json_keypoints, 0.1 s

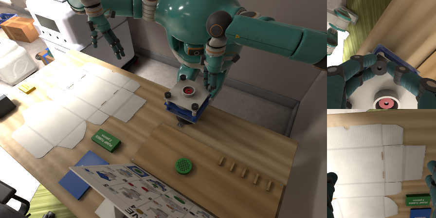R 438 -220 958, 0 0 -100, 0 100 0, 126, tips 0 -75 146, 12 74 147, -12 74 147. L 360 208 890, 0 0 -100, 83 55 0, 13, tips 0 15 145, 12 -14 146, -12 -16 147. Base. Camera 882 392 1406, -51 -40 -77, -55 83 -7
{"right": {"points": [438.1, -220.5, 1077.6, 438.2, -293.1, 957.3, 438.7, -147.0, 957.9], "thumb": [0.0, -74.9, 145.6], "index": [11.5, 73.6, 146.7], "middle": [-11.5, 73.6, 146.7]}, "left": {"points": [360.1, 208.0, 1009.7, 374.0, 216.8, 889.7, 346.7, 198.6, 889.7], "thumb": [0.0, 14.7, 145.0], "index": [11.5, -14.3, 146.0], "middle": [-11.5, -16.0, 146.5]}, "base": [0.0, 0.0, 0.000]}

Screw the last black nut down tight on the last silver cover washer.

{"right": {"points": [438.3, -220.7, 1077.3, 438.3, -293.3, 957.0, 438.8, -147.2, 957.6]}, "left": {"points": [361.6, 205.3, 1010.7, 371.6, 206.0, 890.7, 351.7, 203.9, 890.7], "thumb": [0.0, -4.9, 135.2], "index": [11.5, 0.6, 139.9], "middle": [-11.5, -0.3, 140.5]}}
